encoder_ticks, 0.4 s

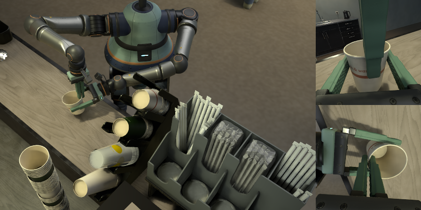R joints 138 61 -123 107 -71 92 17, 407 -323 1168, 8 -4 -100, 40 -92 7, 4. L joints 83 -17 -98 68 -4 -12 -89, 428 -370 1148, 28 -95 -14, -96 -28 -2, 70. Torso joints 432. Camera 1353 -217 2258, -61 16 -78, 18 98 6
3621,2747,648,3271,1236,3099,2236,4,2995,1853,928,2821,2003,1909,1038,70,432

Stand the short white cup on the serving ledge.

3622,2747,647,3272,1235,3099,2243,4,2995,1853,928,2823,2002,1901,1038,80,432
